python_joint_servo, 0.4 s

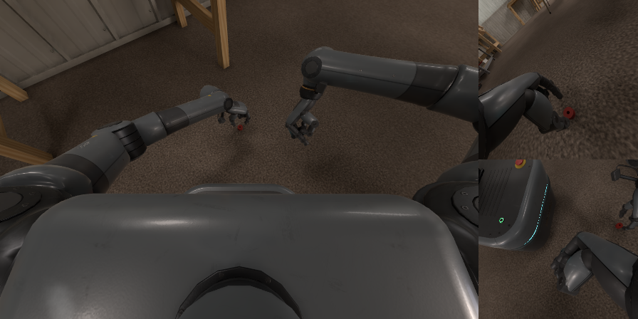R joints 57 69 -70 115 107 -90 -8, 365 -219 268, -64 -49 -59, 0 77 -64, 0, tips 23 44 80, 24 48 124, 6 44 75, -13 40 66. L joints 44 25 -64 68 74 -40 -30, 576 -2 61, -4 -2 -100, -37 93 0, 26, tips 17 -17 124, 26 -75 125, 6 -44 75, -13 -40 67. Torso joints 32. Base. Head 0 69. Camera 106 0 761, 36 0 -93, 0 -100 0
right.servo_j([1.002, 1.197, -1.226, 2.012, 1.860, -1.579, -0.143])
right.gripper.move(0.000)
right.move_thumb(0.023, 0.044, 0.080)
right.move_index(0.024, 0.048, 0.124)
right.move_middle(0.006, 0.044, 0.075)
right.move_ring(-0.013, 0.040, 0.066)
left.servo_j([0.765, 0.430, -1.124, 1.190, 1.285, -0.691, -0.527])
left.gripper.move(0.026)
left.move_thumb(0.017, -0.017, 0.124)
left.move_index(0.026, -0.075, 0.125)
left.move_middle(0.006, -0.044, 0.075)
left.move_ring(-0.013, -0.040, 0.067)
torso.move(0.032)
base.move(0.000, 0.000, 0.000)
head.move(0.002, 1.199)

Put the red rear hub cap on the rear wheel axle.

right.servo_j([1.002, 1.196, -1.227, 2.011, 1.860, -1.580, -0.144])
right.move_thumb(0.024, 0.044, 0.080)
right.move_index(0.024, 0.047, 0.124)
right.move_middle(0.006, 0.043, 0.075)
right.move_ring(-0.013, 0.040, 0.067)
left.servo_j([0.760, 0.376, -1.129, 1.116, 1.251, -0.634, -0.506])
left.move_thumb(0.017, -0.018, 0.124)
left.move_middle(0.006, -0.043, 0.075)
left.move_ring(-0.014, -0.040, 0.067)
head.move(0.002, 1.196)
